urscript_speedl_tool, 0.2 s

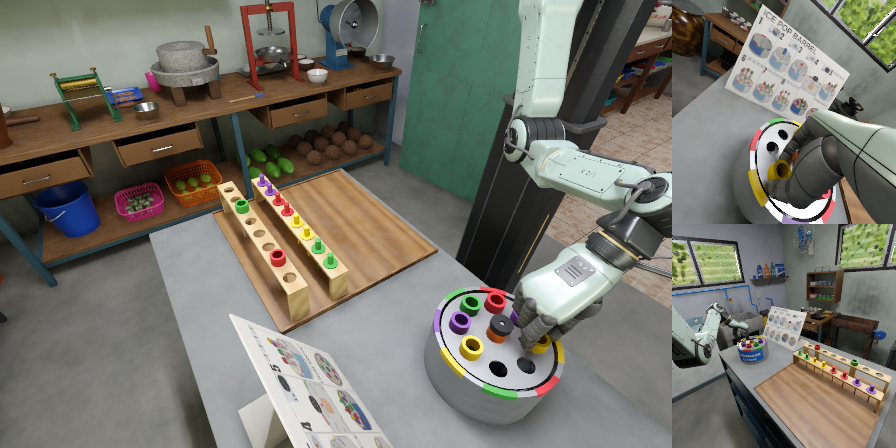R 334 508 300, 2 100 -1, -95 2 -30, 19, tips 19 28 149, 20 78 151, 9 54 76, -14 52 68. Camera 648, 0 65 76, 100 0 0

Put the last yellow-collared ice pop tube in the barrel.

speedl(in_tool([0.000, 0.000, 0.000, 0.00, 0.00, 0.00]), a=5)
rq_move(202)
set_thumb([0.003, -0.022, 0.001])
set_index([-0.005, 0.031, -0.002])
set_middle([0.000, 0.000, 0.000])
set_ring([0.000, -0.003, 0.007])
